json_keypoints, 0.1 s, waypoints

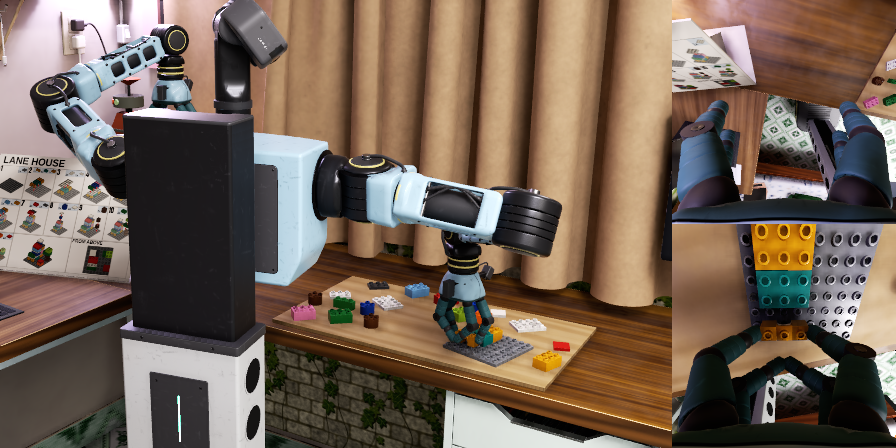R 282 -370 794, -1 -3 -100, -44 -90 3, 41, tips 19 -28 130, 19 29 131, -19 6 125, -19 -5 125. L 452 349 1106, 0 0 -100, 0 -100 0, 112, tips 19 66 131, 19 -66 131, -19 -66 131, -19 66 131. Base. Camera -1283 -651 1453, 91 32 -27, 33 -94 1
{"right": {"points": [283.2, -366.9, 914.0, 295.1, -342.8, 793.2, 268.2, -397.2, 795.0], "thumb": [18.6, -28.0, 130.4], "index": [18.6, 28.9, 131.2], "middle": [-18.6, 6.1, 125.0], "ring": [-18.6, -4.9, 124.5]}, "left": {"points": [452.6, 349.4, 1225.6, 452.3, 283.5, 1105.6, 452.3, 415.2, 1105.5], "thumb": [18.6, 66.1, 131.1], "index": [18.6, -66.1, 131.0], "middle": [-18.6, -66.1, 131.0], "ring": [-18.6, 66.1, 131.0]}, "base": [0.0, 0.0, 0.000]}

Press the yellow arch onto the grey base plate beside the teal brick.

{"right": {"points": [281.8, -367.3, 907.6, 291.5, -349.1, 787.1, 270.6, -390.8, 788.2], "thumb": [18.6, -3.0, 122.4], "index": [18.6, -9.2, 115.2], "middle": [-18.6, -6.6, 117.8], "ring": [-18.6, 7.0, 118.0]}, "left": {"points": [452.9, 349.3, 1225.5, 452.7, 283.3, 1105.5, 452.7, 415.0, 1105.4]}, "base": [0.1, 0.2, 0.000]}
